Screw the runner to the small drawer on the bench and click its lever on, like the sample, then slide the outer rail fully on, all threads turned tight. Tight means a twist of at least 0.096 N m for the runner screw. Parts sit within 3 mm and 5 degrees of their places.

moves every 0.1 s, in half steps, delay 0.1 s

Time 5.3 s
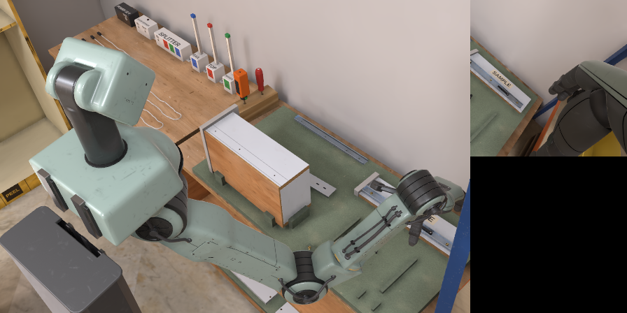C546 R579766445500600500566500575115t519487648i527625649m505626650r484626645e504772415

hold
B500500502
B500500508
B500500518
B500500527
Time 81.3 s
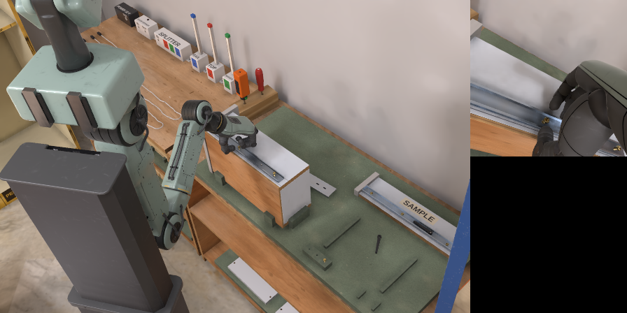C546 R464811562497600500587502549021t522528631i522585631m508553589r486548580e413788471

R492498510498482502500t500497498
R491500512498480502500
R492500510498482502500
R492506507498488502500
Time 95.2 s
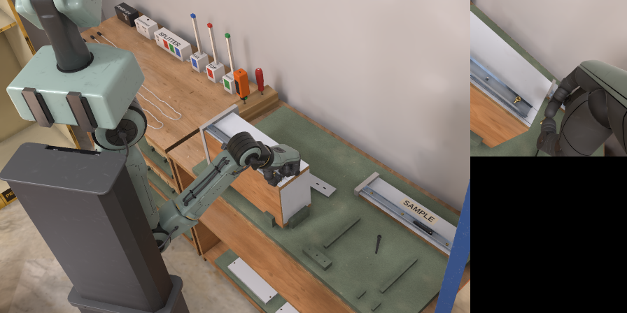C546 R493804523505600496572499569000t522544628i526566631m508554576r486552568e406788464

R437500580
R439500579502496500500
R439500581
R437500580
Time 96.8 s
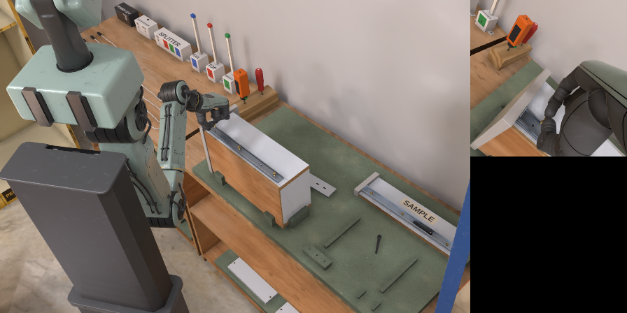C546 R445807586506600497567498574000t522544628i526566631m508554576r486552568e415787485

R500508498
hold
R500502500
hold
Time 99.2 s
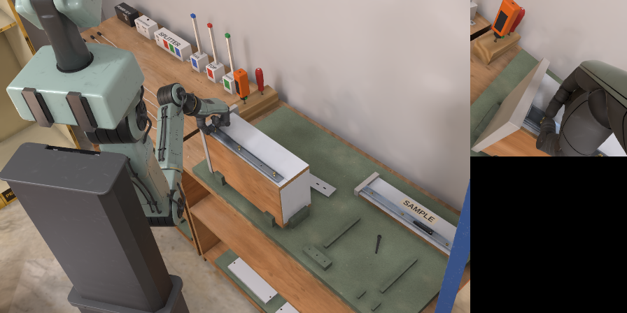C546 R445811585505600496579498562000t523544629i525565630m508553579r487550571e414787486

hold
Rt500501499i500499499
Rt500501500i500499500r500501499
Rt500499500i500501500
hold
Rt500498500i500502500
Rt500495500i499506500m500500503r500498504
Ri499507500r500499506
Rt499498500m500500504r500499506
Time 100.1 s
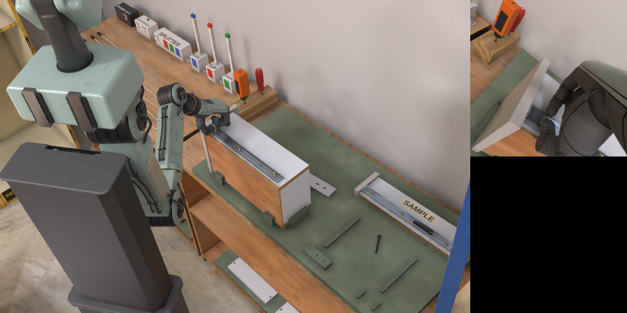C546 R445811586505600496579498562004t523539629i524571630m508553582r487549574e414787486

Rr500499505
Rm500500503r500499504
R500492502m500500503
R498476508
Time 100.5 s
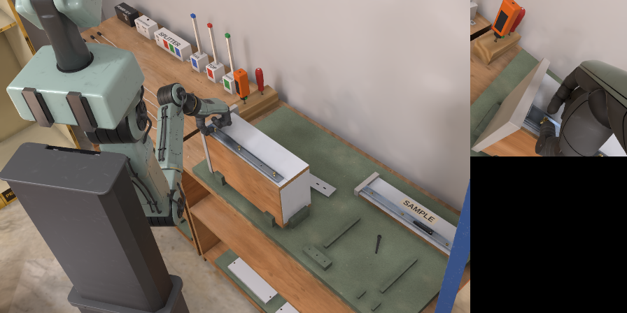C546 R445811586505600496579498562005t522539629i524574630m508553586r487548579e414787486

R495460515m500500503
R493450521
R496450520m500500502
R497460516m500500502
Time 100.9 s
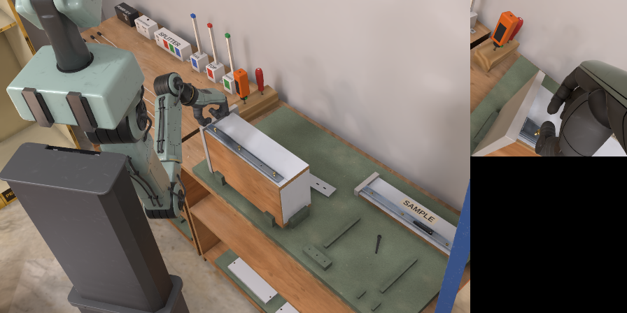C546 R444801590505600497579498562005t522539629i524574630m508552588r487549579e414785494

R498476510
hold
R500498500
hold
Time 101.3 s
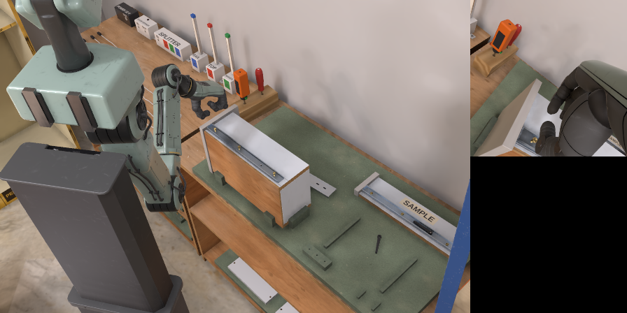C546 R444798591505600496579498562005t522539629i524574630m508552590r487549579e414784497

hold
Rt500499501i500501503
Rt501492509i498512513m499501513r500499506
Rt500476519i499530520m498512537r499501528
Rt502457517i502542514m497546554r497532558
Rt500462509i501534503m498568542r497563556
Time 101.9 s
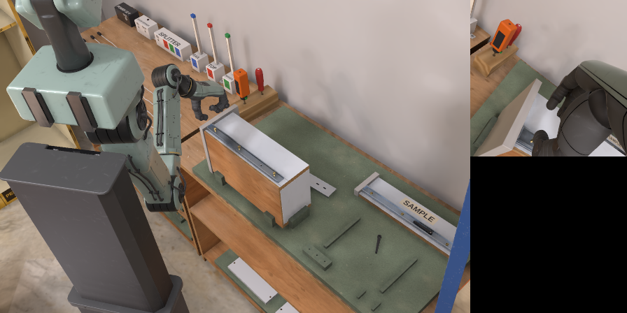C546 R444798591505600496579498562055t523513648i523607652m506568632r485552615e414784497

Rt497474499i504515498m499557518r498572530
Ri504506498m500526501r500538507
Ri503505499m500509500r501517498
Rm500504500r500508499
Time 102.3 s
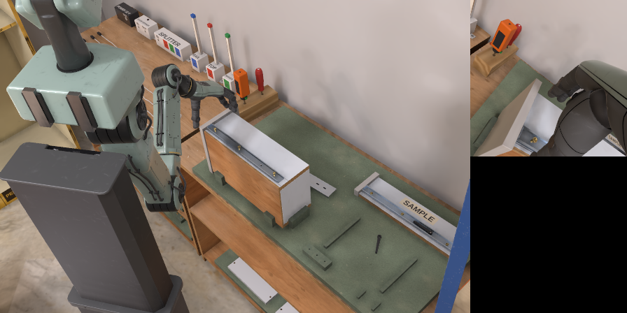C546 R444798591505600496579498562115t520488647i527621650m505623650r484619646e414784497

Rr500507499
hold
R501500504500498500500t500508502i500496501m500497500r500497500
R502500517498490498500t500511501i500492501m500494500r500493500
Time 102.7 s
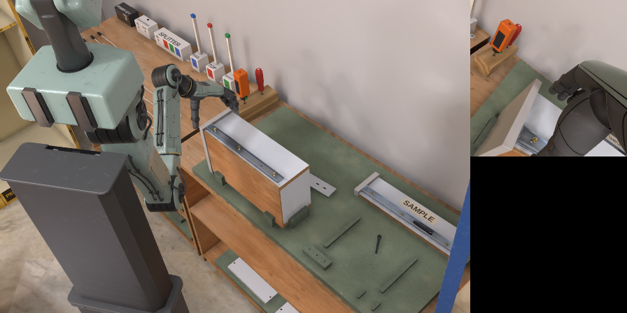C546 R444798591505600496578498562115t520489648i527624649m505625650r484625646e415784497

R503502533495482493500t500513501i500490500m500491500r500491500
R503504552493470486500t500511500i500490500m500490500r500490500
R501506568490460481500t500510500i500490500m500490500r500490500
R503506580488452479500t500511500i500490500m500490500r500490500
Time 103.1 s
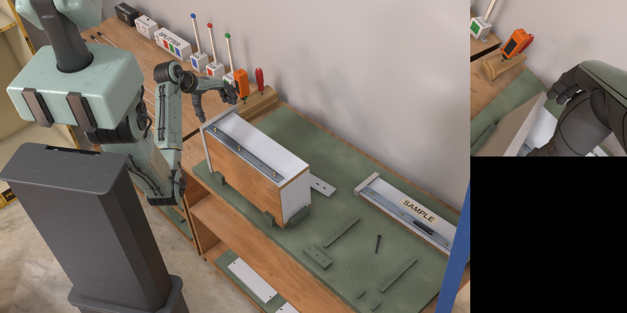C546 R445799602516598492563496578087t520505649i527610650m505613650r484612646e415782503

R502506591488448479500t500506500i500490500m500489500r500490500
R504510593489446477500t500505500i500496500m500489500r500495500
R504514591491444475500i500496500m500495500r500495500
R505520587495444474500t500499500i500499500m500501500r500496500
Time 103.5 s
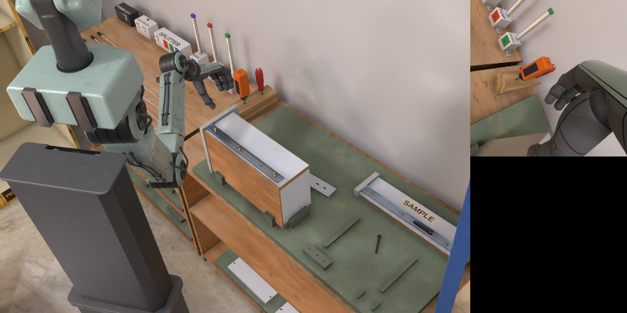C546 R447801622535593493526498597069t520513649i527601650m505600650r484603646e416777515

R504526585500444473500t500503500i500496500m500499500
R504532583504444472500t500501500i500499500
R505538581508444473500t500503500i500498500m500498500r500499500
R505540579508444473500t500499500i500501500m500499500
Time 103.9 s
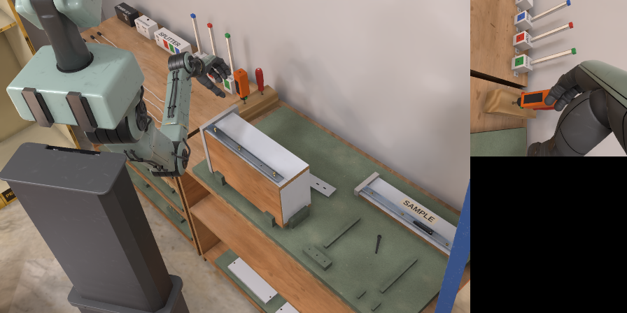C546 R449807641553584512484497599066t520514649i527598650m505600650r484600646e418774521

R506538573508446475500t500499500i501500500m500499500
R506532567507452477500t500499500
R506530555506462481500
R504530536505474489500i499500500
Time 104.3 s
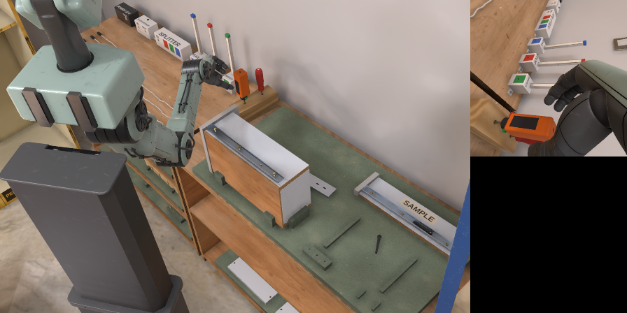C546 R451814656560573534451500587066t520513649i528599650m505599650r484599646e422769527

R502526519503484495500
R501516506
hold
hold
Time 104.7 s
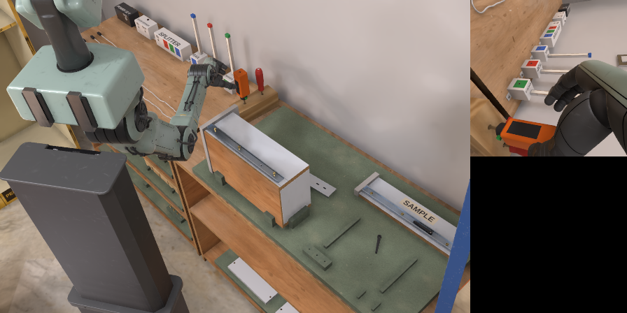C546 R451818659559571539445500583066t520513649i527599650m505599650r484599646e423768529

R510514508
R521528517
R526534520
R526534520
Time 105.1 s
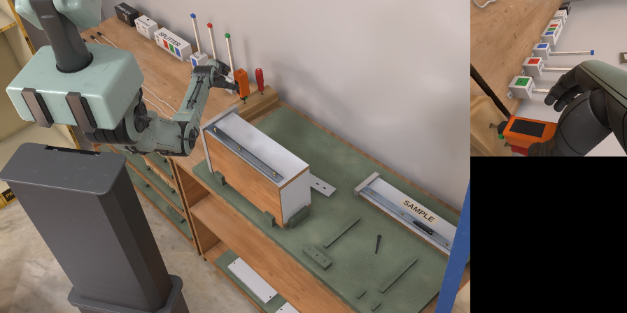C546 R455823662559571539445500584066t520513649i527599650m505599650r484599646e425764533

R523530517502498500500
R521524515
R520524513
R516520512
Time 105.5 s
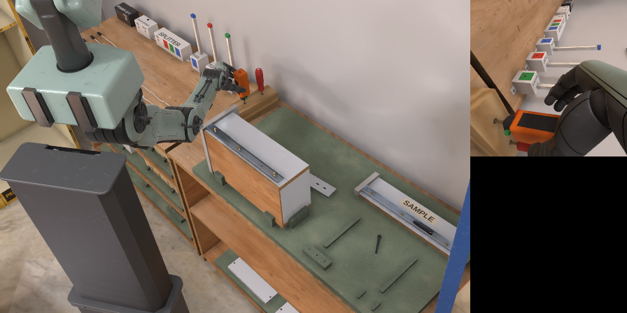C546 R460829666559570540444499583066t520513649i527599650m505599650r484599646e429757540

R508512508
R503504503
hold
Rt500502500i500498500m500498500r500498500
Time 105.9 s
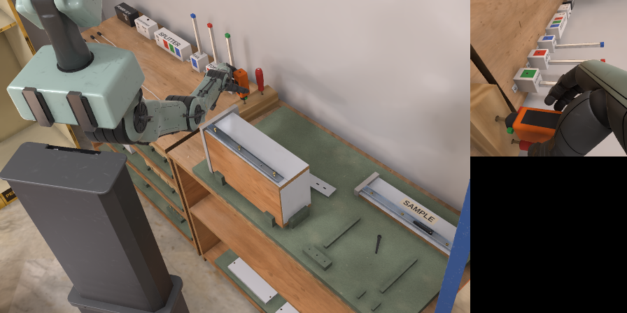C546 R461831667559570540444499583066t520513649i527599650m505599650r484599646e430754543

Rt500505500i500495500m500495500r500495500
Rt500508500i500492500m500492500r500492500
Rt500510500i500490500m500490500r500490500
Rt500511500i500489500m500489500r500489500
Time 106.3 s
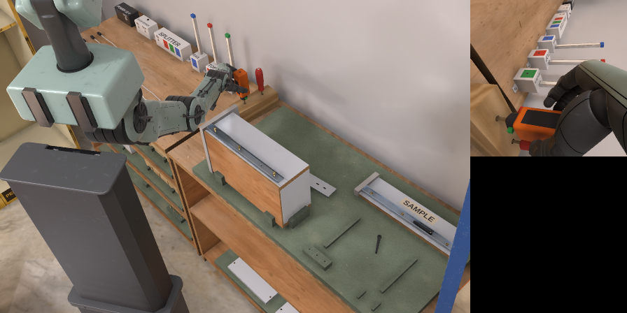C546 R461831667559571540444499583050t520521649i527590650m505590650r484591646e430754543

Rt500510500i500489500m500489500r500489500
Rt500510500i500495500m500495500r500495500
Rt500507498i500496499m500499499
Rt502525493i500487496m500495497r500496499
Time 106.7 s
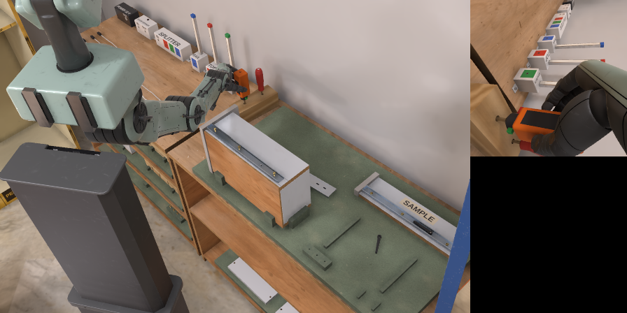C546 R461831666559571540444499583038t520526649i527583650m505584650r484583646e430754543

Rt504540485i500478492m501489495r500493498
Rt504544483i500475492m501487496
Rt504545482i500473491m501485495r501493498
hold
hold
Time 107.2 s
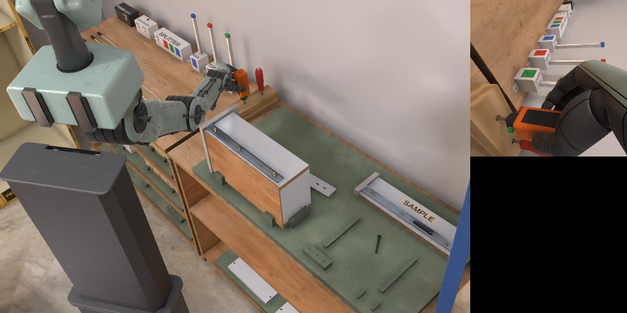C546 R461831666559571540444500583035t521529649i528583650m506583649r484583646e430754543

Rr500493498
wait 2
R498476500
R500452500
R500434502
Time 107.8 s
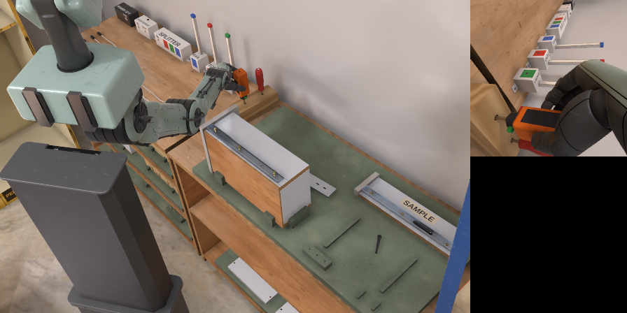C546 R461827666559571539444500583035t521528649i528583650m506583649r484583645e429757540

R498426500
R498428500
R500432498
R497436487500506500500
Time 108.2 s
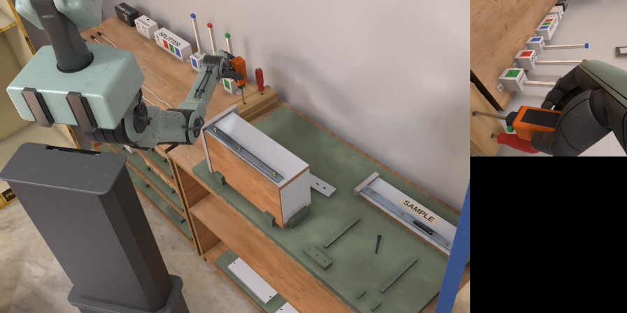C546 R461812666558571540444499583035t522529649i528583650m506583649r484582645e428761536

R494440472500512500500
R488438461500516500500t501544482m500486496
R486432452500518500500
R485426446500520498500
